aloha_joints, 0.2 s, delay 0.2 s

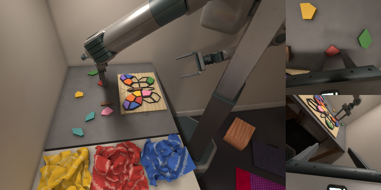R joints -46 23 -25 116 118 -1 12, 233 -85 57, 74 54 -41, 65 -39 66, 128. L joints 47 44 -77 80 62 -68 -80, 575 350 7, 0 0 -100, 89 -46 0, 59. Torso joints 927. Base. Camera -126 853 691, 42 -59 -69, -78 -62 5
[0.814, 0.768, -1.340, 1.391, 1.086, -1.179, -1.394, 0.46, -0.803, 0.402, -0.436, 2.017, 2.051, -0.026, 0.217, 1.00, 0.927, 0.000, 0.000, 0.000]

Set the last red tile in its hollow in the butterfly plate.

[0.836, 0.801, -1.335, 1.479, 1.091, -1.228, -1.364, 0.41, -0.804, 0.401, -0.435, 2.017, 2.051, -0.027, 0.216, 1.00, 0.927, 0.000, 0.000, 0.000]
